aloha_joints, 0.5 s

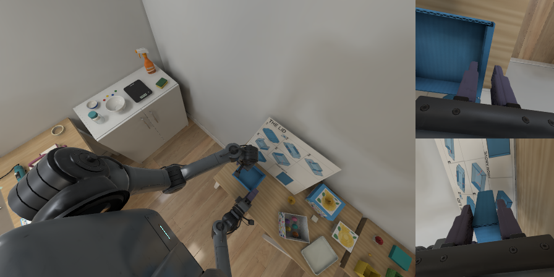R joints -10 4 -43 63 51 29 -65, 417 -115 99, 100 0 0, 0 0 -100, 39. L joints 14 -7 -19 77 -33 -92 52, 470 34 130, 2 -1 -100, 2 100 -1, 24. Torso joints 726. Base. Camera 202 42 936, 29 28 -92, 71 -71 0
[0.252, -0.114, -0.335, 1.345, -0.575, -1.605, 0.903, 0.26, -0.181, 0.073, -0.756, 1.094, 0.896, 0.505, -1.127, 0.42, 0.726, 0.000, 0.000, 0.000]

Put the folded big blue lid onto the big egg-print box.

[0.035, 0.184, -0.308, 1.832, -0.760, -1.310, 0.835, 0.08, -0.234, 0.134, -0.735, 1.233, 0.809, 0.446, -0.974, 0.32, 0.726, 0.000, 0.000, 0.000]
